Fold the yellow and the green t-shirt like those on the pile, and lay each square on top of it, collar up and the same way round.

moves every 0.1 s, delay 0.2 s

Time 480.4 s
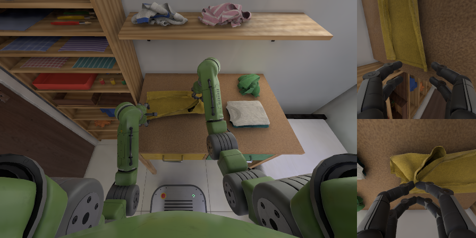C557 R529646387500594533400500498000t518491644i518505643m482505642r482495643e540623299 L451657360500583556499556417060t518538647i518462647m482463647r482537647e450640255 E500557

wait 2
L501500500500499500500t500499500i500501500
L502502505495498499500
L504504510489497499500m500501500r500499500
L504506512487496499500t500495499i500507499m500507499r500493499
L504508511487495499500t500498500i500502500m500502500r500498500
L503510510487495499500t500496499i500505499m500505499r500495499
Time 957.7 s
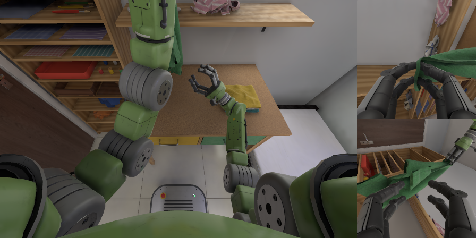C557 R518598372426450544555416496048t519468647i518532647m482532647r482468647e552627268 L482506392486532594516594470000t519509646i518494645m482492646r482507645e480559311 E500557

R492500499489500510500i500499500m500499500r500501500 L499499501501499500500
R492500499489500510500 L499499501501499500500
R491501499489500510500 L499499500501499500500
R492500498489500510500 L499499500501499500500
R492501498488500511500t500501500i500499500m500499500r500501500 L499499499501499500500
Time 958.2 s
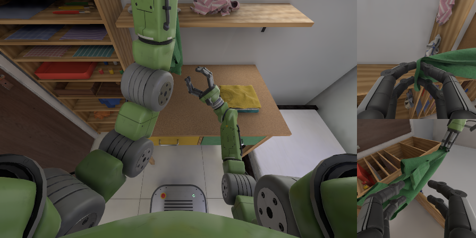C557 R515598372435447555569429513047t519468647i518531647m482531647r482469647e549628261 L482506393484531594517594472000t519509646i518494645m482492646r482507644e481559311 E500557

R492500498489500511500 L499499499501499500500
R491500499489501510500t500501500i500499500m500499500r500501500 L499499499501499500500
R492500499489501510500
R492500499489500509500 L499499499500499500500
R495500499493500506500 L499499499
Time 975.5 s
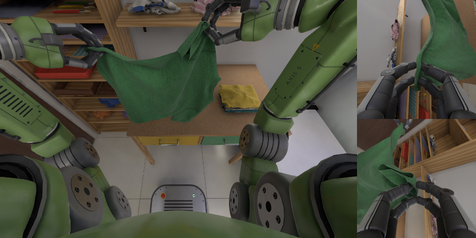C557 R519540350428535560500413550000t519491645i518506643m482505643r482495643e558591290 L440553345547548574501584446000t519509646i518494645m482492646r482507644e425596279 E500557

L501500499
hold
hold
hold
hold
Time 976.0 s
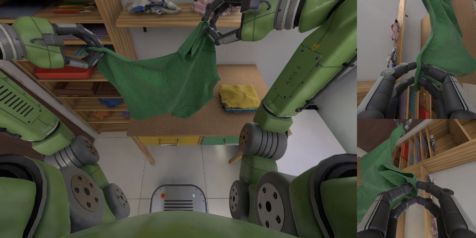C557 R519540350428535560500413550000t519491645i518506643m482505643r482495643e559592291 L440553345547548574501584446000t519509646i518494645m482492646r482507644e424597281 E500557

hold
hold
hold
hold
hold
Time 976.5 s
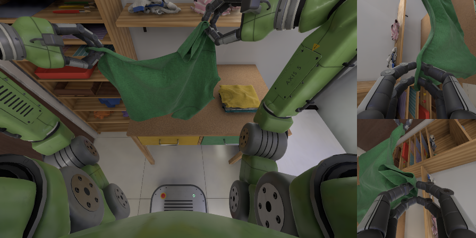C557 R519540350428535560500413550000t519491645i518506643m482505643r482495643e559592291 L440553345547548574501584446000t519509646i518494645m482492646r482507644e424597281 E500557

hold
hold
hold
hold
hold
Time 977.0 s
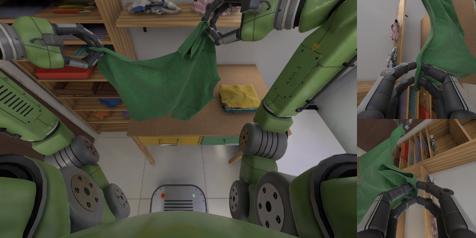C557 R519540350428535560500413550000t519491645i518506643m482505643r482495643e559592291 L440553345547548574501584446000t519509646i518494645m482492646r482507644e424597281 E500557

hold
hold
hold
hold
hold
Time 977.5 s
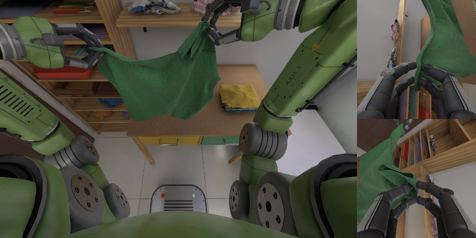C557 R519540350428535560500413550000t519491645i518506643m482505643r482495643e559592291 L440553345547548574501584446000t519509646i518494645m482492646r482507644e424597281 E500557

hold
hold
hold
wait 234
R505505498 L505508498
R510511498 L509517498499500500500
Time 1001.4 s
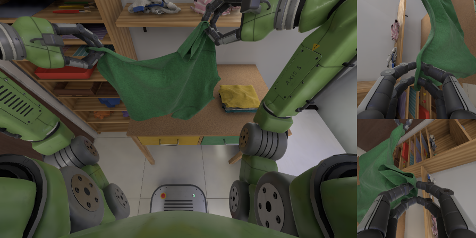C557 R519540350428535560500413550000t519491645i518506643m482505643r482495643e559592291 L440553345547548574501584446000t519509646i518494645m482492646r482507644e424597281 E500557

R512514499 L511521499
R511514500 L509521500498500500500
R508514501 L508521501
R507515502 L506521502498501500500
R506516503 L505520503498501500500
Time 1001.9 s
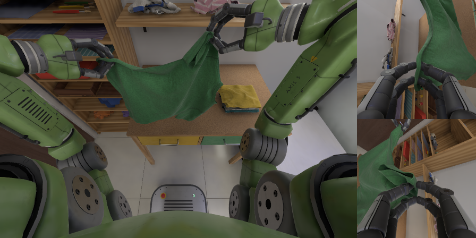C557 R524548351428534560500413549000t519491645i518506643m482505643r482495643e561598288 L445565345547549573501583444000t519509646i518494645m482492646r482507644e429606279 E500557

R505516504 L504519504498500500500
R503515505 L503520505
R502516505 L502520506499500500500
R501518507 L500519507
R500518509 L499519509
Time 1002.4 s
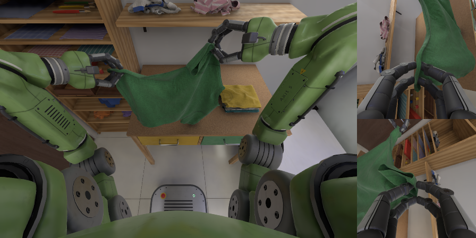C557 R526556354428535560500413549000t519491645i518506643m482505643r482495643e561604286 L447575348547551572501581442000t519509646i518494645m482492646r482507645e432614278 E500557

R499518511 L498519511
R498518512 L497518512
R498517512 L497517512
R498516512 L497516512
R497514513 L496514513
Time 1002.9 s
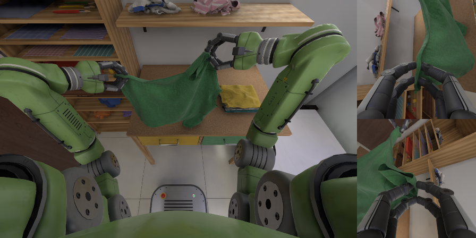C557 R525566360428535560499413550000t519491645i518506643m482505643r482495643e559610285 L446585355547551572501581442000t519509646i518494645m482492646r482507645e433621278 E500557

R496512514 L495512515
R494511516 L494511516
R494511517 L493510517
R493510518 L493510518
R494510518 L493510518
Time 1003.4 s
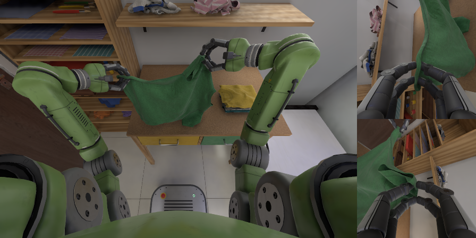C557 R523573369428535560499413550000t519491645i518506643m482505643r482495643e558614287 L443592363547551572501581442000t519509646i518494645m482492646r482507645e433624281 E500557

R494510517 L494510517
R496511517 L495510516
R497510516 L496510516500499501500
R497511516 L496510516
R497511517 L497511517501498501500
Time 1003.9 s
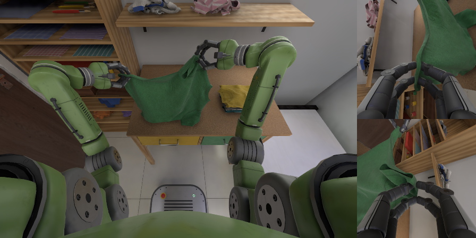C557 R520579379428535560499413550000t519491645i518506643m482505643r482495643e556615291 L440598373547552572501581441000t519509646i518494645m482492646r482507645e432625284 E500557

R498511517 L498511517
R498511517 L498511516500499501500
R498511517 L498511516500498501500
R498511517 L498511516
R499511517 L499510516501499501500
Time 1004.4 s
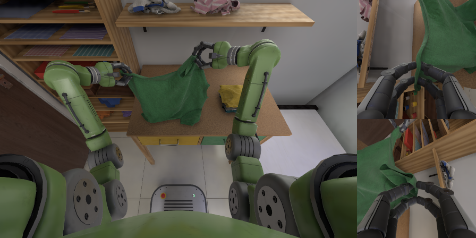C557 R518585389428535560499413550000t519491645i518506643m482505643r482495643e555615295 L438605384544552573501581441000t519509646i518494645m482492646r482507645e432626287 E500557

R500512517 L499510516501499501500
R500511516 L500510515500499501500
R500507509 L500506509
Re501508508 Le498509507
L500499498501499500500
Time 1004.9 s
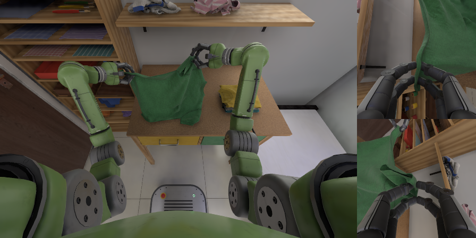C557 R518591397428535560499413550000t519491645i518506643m482505643r482495643e555615298 L438610391543553573500581441000t519509646i518494645m482492646r482507645e432626290 E500557

hold
hold
L501499499
hold
hold
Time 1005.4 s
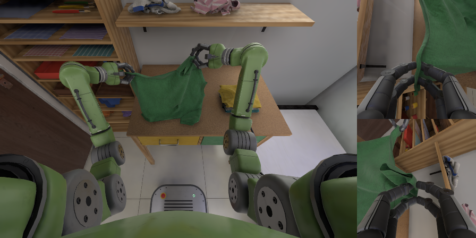C557 R518591397428535560500413549000t519491645i518506643m482505643r482495643e555618299 L438610391543552574501581442000t519509646i518494645m482492646r482507645e433627290 E500557

hold
hold
hold
hold
hold
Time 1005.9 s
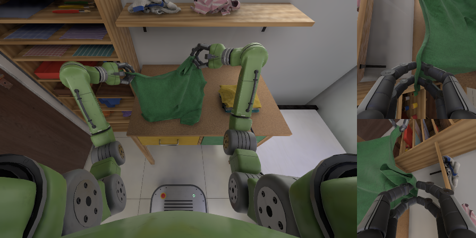C557 R518591397428535560500413549000t519491645i518506643m482505643r482495643e555618299 L438610391542552574501581442000t519509646i518494645m482492646r482507645e433627290 E500557

hold
hold
hold
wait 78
R501505508500501500500 L501505508500499501500
R501511517500502499500 L501511517500497502500
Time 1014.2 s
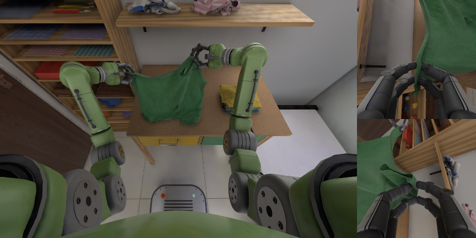C557 R518591397428535560500413549000t519491645i518506643m482505643r482495643e555618299 L438610391542552574501581442000t519509646i518494645m482492646r482507645e433627290 E500557

R500515522500502499500 L501515521500496503500
R500515521500502499500 L501515520500496503500
R501515520500503499500 L501514519500496503500
R501515519500503498500 L501513518501496503500
R501514519501503498500 L502513518501496503500
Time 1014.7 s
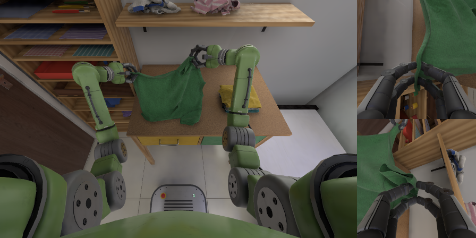C557 R518598407431536562500413550000t519491645i518506643m482505643r482495643e554617303 L438617401536555576501581441000t519509646i518494645m482492646r482507645e435627293 E500557

R501515519 L502514518501495503500
R501516519501502499500 L502514518500495503500
R500516519501503499500 L501514518500496503500
R500516519501503498500 L501513517501496502500
R500516518501503498500 L501514516501496502500
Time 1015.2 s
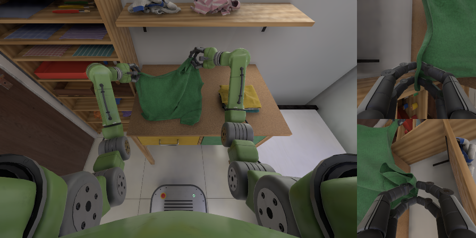C557 R518608420434537566500413549000t519491645i518506643m482505643r482495643e553616307 L438626413527556578500581441000t519509646i518494645m482492646r482507644e437627297 E500557

R501515518501503499500 L501514516500496503500
R501516518501504499500 L502514516500496503500
R501517519501504498500 L502513515501496503500
R500517518501503498500 L502514515501496503500
R500517518501503498500 L501514515500496503500
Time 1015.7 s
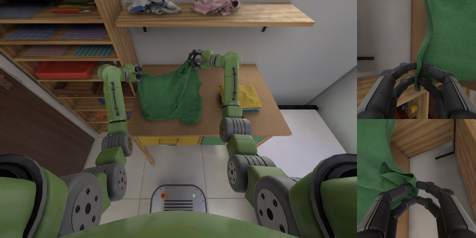C557 R518616429439538569500412548000t519491645i518506643m482505643r482495643e552614312 L439633421520557580501581442000t519509646i518494645m482492646r482507644e440627300 E500557

R501516516501503499500 L501513513500496502500
R501510509501502499500 L501508507
R501503502
hold
hold
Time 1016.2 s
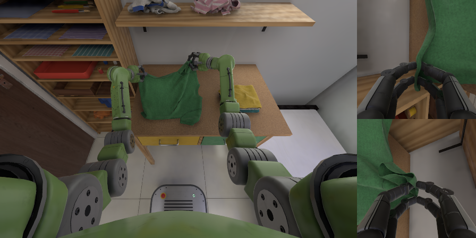C557 R518623436442539571499412547000t519491645i518506643m482505643r482495643e551612315 L439638426514558580501581442000t519509646i518494645m482492646r482507644e441625302 E500557

L500499499
R500499499 L500499500500500501500
R500499500
hold
hold
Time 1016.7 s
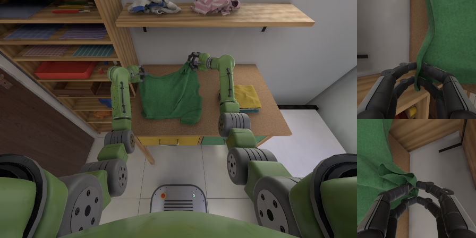C557 R518623437442539572499412547000t519491645i518506643m482505643r482495643e551611315 L439638427514558581500581442000t519509646i518494645m482492646r482507644e441625303 E500557

L500499498
hold
R500499499
hold
hold
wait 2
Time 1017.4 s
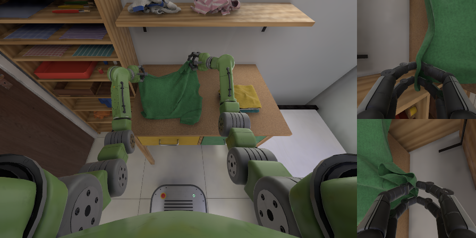C557 R518623437442539572499412547000t519491645i518506643m482505643r482495643e551611315 L439638427514558581500581442000t519509646i518494645m482492646r482507644e441625303 E500557

L500499498
R500499497 L500499497 B501500500
R499499496 L500499496 B502499500
R499499495 L499499496 B504499500
R499499495 L499499496 B505499500
R499499494 L499499495 B505498500
R498499493 L498500493 B506498500
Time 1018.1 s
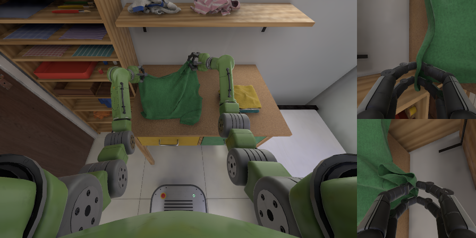C557 R518623436442539572499412547000t519491645i518506643m482505643r482495643e551613315 L439638426514558581500581442000t519509646i518494645m482492646r482507644e441626303 E500557

R498498491 L498499490 B507498500
R498499490 L498498490 B508497500
R497499490 L498499490 B509497500
R497500489 L498499490 B511497500
R497500488 L497499489 B511497500
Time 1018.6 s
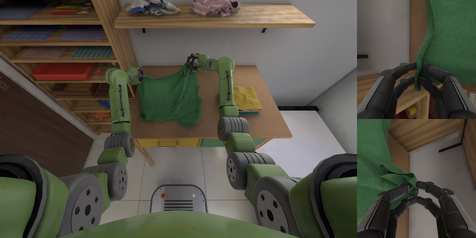C557 R517623432442539572499412547000t519491645i518506643m482505643r482495643e551616312 L438638422514558581501581442000t519509646i518494645m482492646r482507644e441628299 E500557

R497499488 L496500488 B512496500
R497499486 L497498487 B512496500
R496498485 L497499486 B513496501
R496500485 L496499485 B514496501
R496499485 L496499485 B515495500
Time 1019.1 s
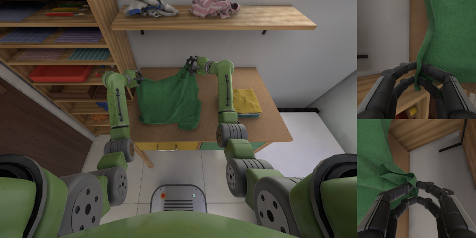C557 R515623426442539572499412547000t519491645i518506643m482505643r482495643e550620306 L436638416514558581500581442000t519509646i518494645m482492646r482507644e441631295 E500557

R496500485 L496501485 B515495500
R496499485 L496499485 B515495500
R496499484 L496498484 B516495500
R495499482 L495499483 B516495500
R495500482 L495500483 B516495500
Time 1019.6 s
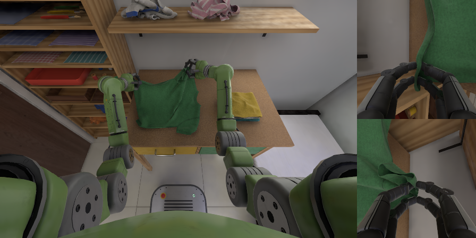C557 R512623417442539572499412547000t519491645i518506643m482505643r482495643e549625299 L433638407514558581500581442000t519509646i518494645m482492646r482507644e440634288 E500557

R495499483 L495500483 B516495500
R495499483 L496499483 B517495500
R496499483 L496499483 B517495500
R496499483 L495499483 B517495500
R495499483 L495499483 B517495501
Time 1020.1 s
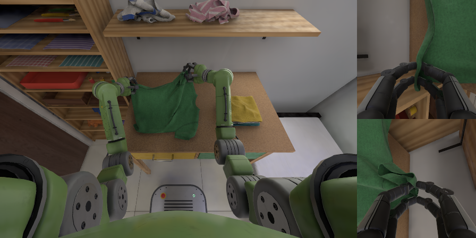C557 R510623410442539572499412547000t519491645i518506643m482505643r482495643e548629294 L431638400514558581500581442000t519509646i518494645m482492646r482507644e441637283 E500557

R495499482 L496499482 B517495501
R495500483 L496500483 B517495500
R495499483 L495499483 B516495500
R496499483 L495499484 B516495500
R496500484 L496499484 B516495500
